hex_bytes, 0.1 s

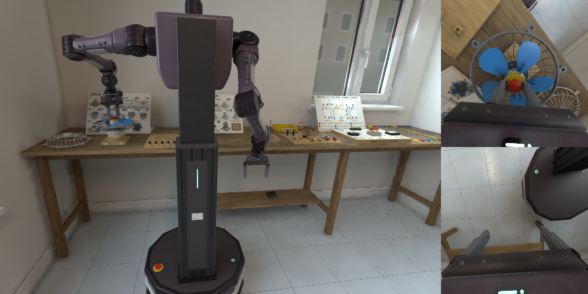R 211 542 1150, 0 100 0, -99 0 -15, 110. L -628 278 1353, 0 100 0, -64 0 -77, 38. Base. Camera 1184, 1 31 95, 100 -3 0

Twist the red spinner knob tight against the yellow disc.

8008008008008008000007FB8027FE8017FF69AFFF800800800
